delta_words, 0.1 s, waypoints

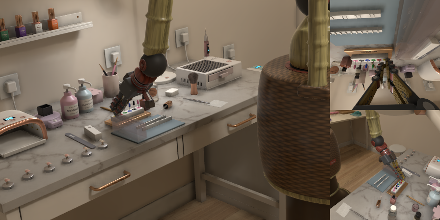R -206 615 1762, -50 67 54, -73 0 -68, 6. Camera 676, -3 34 94, 100 7 0

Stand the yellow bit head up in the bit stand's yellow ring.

R right 0 tipaway 0 open 4
